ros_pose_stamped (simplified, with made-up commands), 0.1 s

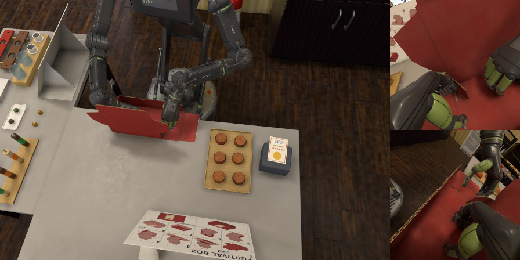R 509 -36 798, 0 0 -100, -14 99 0, 47, tips 15 14 125, 21 78 126, 3 75 125, -12 76 122, -27 78 109. L 495 108 832, 5 -35 -94, -99 -14 0, 57, tips 15 -11 124, 21 -83 125, 4 -83 126, -13 -83 122, -27 -86 109. Base. Camera 1043 466 2011, -41 -15 -90, -27 96 -4
right_pose: {position: {x: 0.5090, y: -0.0361, z: 0.7977}, orientation: {x: -0.072, y: 0.997, z: 0.002, w: 0.002}}
right_gripper: {position: 0.0472}
right_thumb: {thumb_x: 0.0145, thumb_y: 0.0145, thumb_z: 0.1248}
right_index: {index_x: 0.0213, index_y: 0.0783, index_z: 0.1258}
right_middle: {middle_x: 0.0035, middle_y: 0.0750, middle_z: 0.1254}
right_ring: {ring_x: -0.0123, ring_y: 0.0760, ring_z: 0.1215}
right_little: {little_x: -0.0272, little_y: 0.0778, little_z: 0.1092}
left_pose: {position: {x: 0.4946, y: 0.1084, z: 0.8320}, orientation: {x: 0.741, y: -0.647, z: 0.135, w: 0.116}}
left_gripper: {position: 0.0566}
left_thumb: {thumb_x: 0.0154, thumb_y: -0.0112, thumb_z: 0.1242}
left_index: {index_x: 0.0206, index_y: -0.0826, index_z: 0.1252}
left_middle: {middle_x: 0.0041, middle_y: -0.0829, middle_z: 0.1255}
left_ring: {ring_x: -0.0126, ring_y: -0.0833, ring_z: 0.1219}
left_little: {little_x: -0.0272, little_y: -0.0856, little_z: 0.1092}
base: {forward: 0.0000, left: 0.0000, turn_left: 0.000}

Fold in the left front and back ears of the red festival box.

right_pose: {position: {x: 0.5068, y: -0.0424, z: 0.7815}, orientation: {x: -0.073, y: 0.997, z: 0.000, w: -0.002}}
right_gripper: {position: 0.0415}
right_thumb: {thumb_x: 0.0143, thumb_y: 0.0164, thumb_z: 0.1248}
right_index: {index_x: 0.0213, index_y: 0.0703, index_z: 0.1248}
right_ring: {ring_x: -0.0124, ring_y: 0.0758, ring_z: 0.1215}
right_little: {little_x: -0.0272, little_y: 0.0776, little_z: 0.1093}
left_pose: {position: {x: 0.4958, y: 0.0933, z: 0.8311}, orientation: {x: 0.736, y: -0.653, z: 0.134, w: 0.118}}
left_gripper: {position: 0.0564}
left_thumb: {thumb_x: 0.0155, thumb_y: -0.0110, thumb_z: 0.1242}
left_index: {index_x: 0.0207, index_y: -0.0826, index_z: 0.1252}
left_middle: {middle_x: 0.0037, middle_y: -0.0826, middle_z: 0.1255}
left_ring: {ring_x: -0.0126, ring_y: -0.0843, ring_z: 0.1219}
left_little: {little_x: -0.0273, little_y: -0.0859, little_z: 0.1093}
base: {forward: -0.0001, left: 0.0000, turn_left: 0.000}
